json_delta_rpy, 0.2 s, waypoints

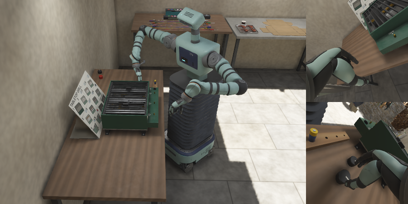R 343 -300 57, 0 1 -100, 45 89 1, 49, tips 13 9 105, 17 70 106, 4 70 105. L 548 331 211, 0 0 -100, -94 34 0, 31, tips 13 -9 105, 12 -69 106, 5 -36 62. Base. Camera 1423 1152 1176, -52 -61 -59, -77 64 1

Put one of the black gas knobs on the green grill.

{"right": {"position": {"x": -5.3, "y": -4.8, "z": -9.2}, "rotation": {"roll": -0.6, "pitch": -0.3, "yaw": 3.0}, "thumb": {"thumb_x": 0.1, "thumb_y": -0.4, "thumb_z": 0.0}, "index": {"index_x": 0.0, "index_y": 0.2, "index_z": 0.0}, "middle": {"middle_x": 0.0, "middle_y": 0.6, "middle_z": 0.1}}, "left": {"position": {"x": 0.0, "y": 0.1, "z": 0.0}, "rotation": {"roll": -0.1, "pitch": 0.0, "yaw": 0.0}, "grip": 0.39, "thumb": {"thumb_x": -0.2, "thumb_y": -0.1, "thumb_z": 0.0}, "index": {"index_x": 0.0, "index_y": 0.1, "index_z": 0.0}, "middle": {"middle_x": 0.0, "middle_y": 0.0, "middle_z": 0.1}}, "base": {"forward": 0.0, "left": -0.5, "turn_left": 0.1}}
